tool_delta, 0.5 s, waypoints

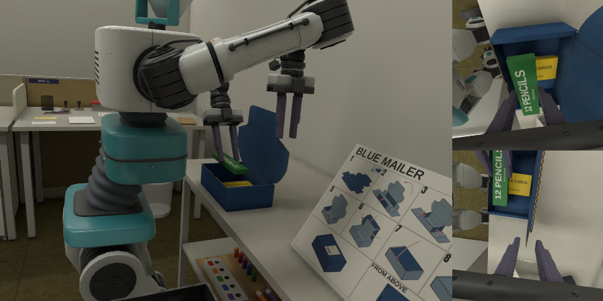R 191 204 974, 2 100 -7, 93 1 37, 34. L 34 323 1081, 21 87 -45, 91 0 42, 45. Base. Camera 447, 2 27 96, 100 -8 0

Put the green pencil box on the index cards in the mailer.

R501500500500500500500 L497507513502499504494 B500500500
